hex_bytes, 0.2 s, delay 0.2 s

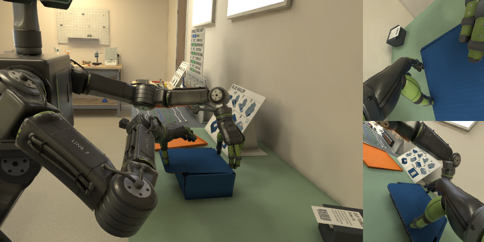R -1 344 904, 29 87 39, 52 -49 70, 96, tips 18 -11 123, 21 106 124, 4 107 125, -13 107 122, -28 102 104. L 172 389 948, 0 99 16, -41 -15 90, 84, tips 12 4 123, 23 -95 126, 7 -95 125, -10 -40 66, -21 -40 59. Base. Camera 473, 1 26 97, 100 -4 0

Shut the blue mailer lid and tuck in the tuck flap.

8008008008008008000007EC7CF8048008008008008008008008008008008008008008008008008008004A67E98137F9800800800800800800800800800800800800800800800
